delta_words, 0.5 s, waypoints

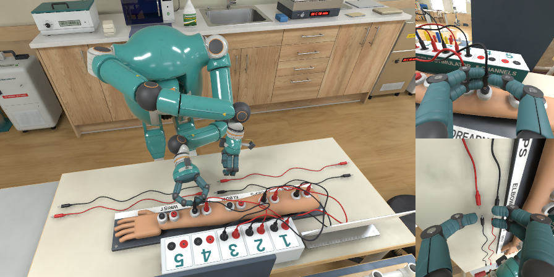R 58 713 615, -18 95 -27, 18 -23 -95, 22, tips 0 -20 129, 12 19 131, -12 19 130. L -48 670 440, 30 23 -93, -95 -3 -31, 5, tips 0 13 130, 12 -8 131, -12 -9 131. Base. Camera 780, -1 67 74, 100 1 0

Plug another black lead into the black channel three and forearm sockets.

R right 0 open 1t500500500i500500500m500500500 L down 10 near 1 close 5t500485490i500509494m500515490 B500500500
